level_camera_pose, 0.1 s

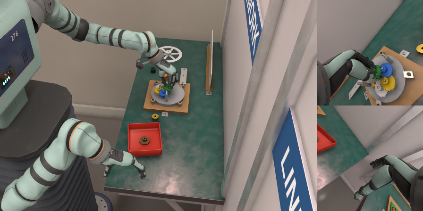R -90 765 513, 0 100 0, 100 0 3, 81, tips 13 -10 103, 18 89 104, 3 90 105. L 44 856 997, 0 100 0, -97 0 23, 5, tips 12 -29 104, 21 -46 106, 5 -48 105. Base. Camera 928, 0 70 72, 100 -1 0
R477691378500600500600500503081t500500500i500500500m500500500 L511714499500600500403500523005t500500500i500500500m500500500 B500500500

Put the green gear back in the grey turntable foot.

L511715499500600500403500523000t502488496i498506498m500505498
